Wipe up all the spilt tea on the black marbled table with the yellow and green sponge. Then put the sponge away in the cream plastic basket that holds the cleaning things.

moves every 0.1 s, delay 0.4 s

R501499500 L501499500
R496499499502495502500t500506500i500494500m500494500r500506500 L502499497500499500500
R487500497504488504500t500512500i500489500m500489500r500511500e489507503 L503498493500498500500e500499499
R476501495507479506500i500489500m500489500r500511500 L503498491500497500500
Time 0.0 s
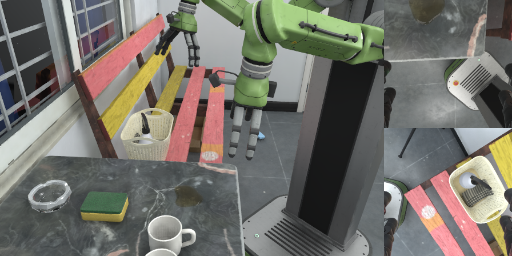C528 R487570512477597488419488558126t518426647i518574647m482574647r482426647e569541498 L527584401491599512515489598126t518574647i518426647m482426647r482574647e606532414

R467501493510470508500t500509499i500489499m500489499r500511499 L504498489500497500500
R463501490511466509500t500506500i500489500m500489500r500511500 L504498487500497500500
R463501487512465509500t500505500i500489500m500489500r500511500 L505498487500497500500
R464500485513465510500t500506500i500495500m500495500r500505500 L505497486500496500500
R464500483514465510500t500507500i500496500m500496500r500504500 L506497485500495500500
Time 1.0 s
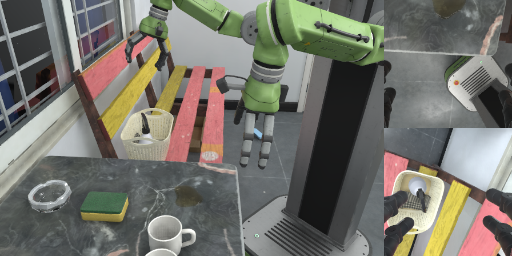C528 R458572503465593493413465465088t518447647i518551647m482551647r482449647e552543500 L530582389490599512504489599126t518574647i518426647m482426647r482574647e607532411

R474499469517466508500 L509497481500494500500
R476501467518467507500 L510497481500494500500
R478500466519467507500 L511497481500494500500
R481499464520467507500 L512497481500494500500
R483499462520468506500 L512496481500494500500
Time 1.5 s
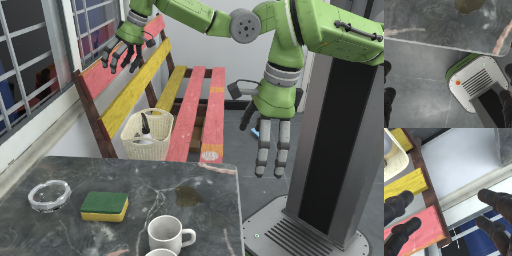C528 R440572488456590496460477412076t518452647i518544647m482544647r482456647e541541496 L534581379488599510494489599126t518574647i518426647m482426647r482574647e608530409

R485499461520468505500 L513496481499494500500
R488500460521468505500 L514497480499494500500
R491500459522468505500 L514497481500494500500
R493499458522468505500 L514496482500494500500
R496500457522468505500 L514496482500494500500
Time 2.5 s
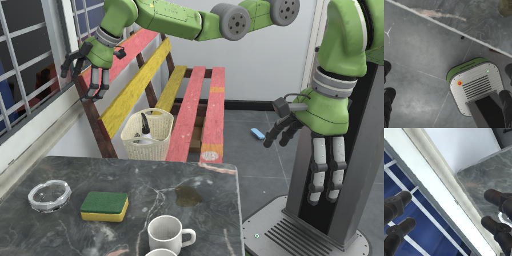C528 R422573446442582502568549445083t518450647i518550646m482550646r482451646e527535478 L546577358486599508471488595126t518574647i518426647m482426647r482574647e612529404

R515500457524471502500 L514497487500495500500e500512493
R517500457525471501500 L514497487500495500500e501505495
R520499458525471501500 L514497488500495500500e501503495
R524501460525471501500 L513497489500496500500e501504495
R527501461524472501500 L513497490500496500500e501502495
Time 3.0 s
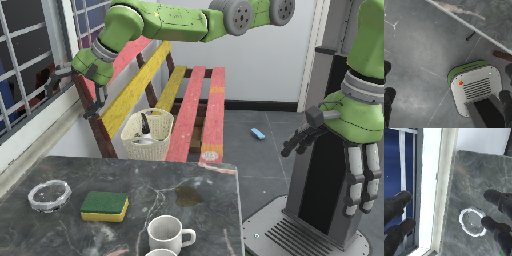C528 R425574421437578505577562516083t518450647i518550646m482550646r482450646e526529466 L553576349485599506461489592126t518574647i518426647m482426647r482574647e613531401

R530502462525472500500 L512497491500496500500
R533502465525472500500 L511497492500496499500
R536502467525472500500 L510498493499496499500
R532502473522477499500 L510498494499497500500
R524501480516483499500 L509498495500498500500
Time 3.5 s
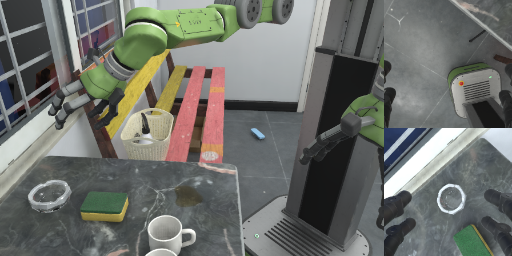C528 R437574398434574506550538578083t518450647i518550646m482550646r482450646e529522453 L560575342485599505454488588126t518574647i518426647m482426647r482574647e615533399

R514500489509489499500 L506498497500498500500
R506500496
R501499501500499500500
Re500525501 L500499501
hold
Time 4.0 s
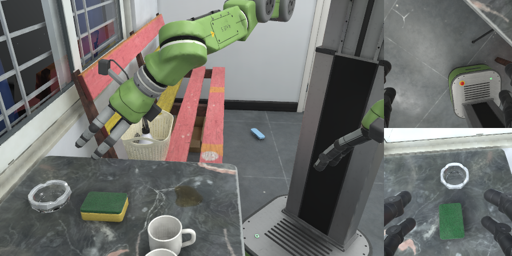C528 R453575382432573506511501599083t518450647i518550646m482550646r482450646e535517443 L565574338485599504449489585126t518574647i518426647m482426647r482574647e616533397

hold
hold
R500502501 L500501502
R500507502e498507498 L500507502e499508499
R500514502e499515498 L500515501e499516499
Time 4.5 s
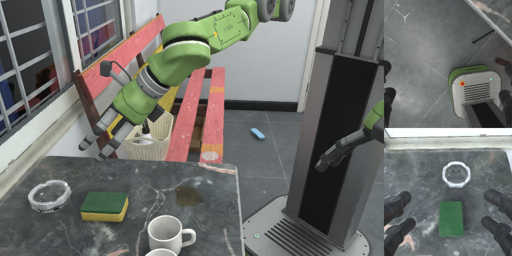C528 R453575382432573506508500600083t518450647i518550646m482550646r482450646e536517443 L565574337485599503448489585126t518574647i518426647m482426647r482574647e616533397

R501522502e499520498 L501522501e499521499
R500523501e499521498 L501523501e499522499
R500522501e499522498 L500522501e499522499
R501520501e499522498 L500520502e499521499
R501519501e499521498 L500519502e499521499
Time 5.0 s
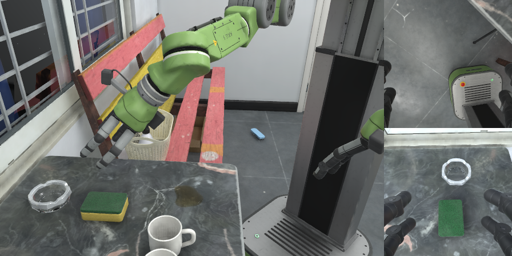C528 R453581382432573506509500600083t518450647i518550646m482550646r482450646e536520443 L565579337485599503448489585126t518574647i518426647m482426647r482574647e616536397

R501520502e499521498 L501520501e499522499
R500521502e499521498 L501521501e499521498
R500519501e499520498 L500519501e499520499
R500513501e499518499 L500514501e498517498
R501506502e499510499 L500506501e499509498
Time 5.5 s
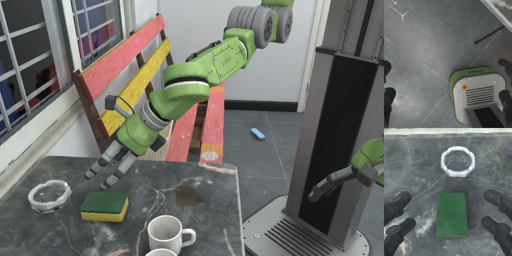C528 R453593381432573506509500600083t518450647i518550646m482550646r482450646e536532443 L565592337485599503448489585126t518574647i518426647m482426647r482574647e616548397

R501501502e499503498 Le499504499
hold
hold
hold
R497507502e497506498
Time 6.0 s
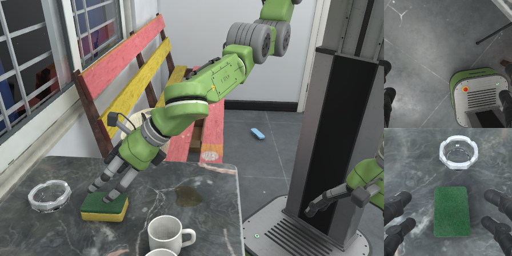C528 R453601381432573506509500600083t518450647i518550646m482550646r482450646e536542443 L565599337485599503448489585126t518574647i518426647m482426647r482574647e616558397

R494515503
R491521504
R489524505
R492525505
R496522503
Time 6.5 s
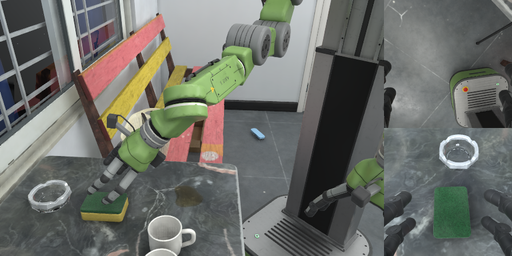C528 R452603382432573506509500600083t518450647i518550646m482550646r482450646e536543443 L566599337485599503448489585126t518574647i518426647m482426647r482574647e616558397

R498517502
R500513502
R501507501
hold
hold
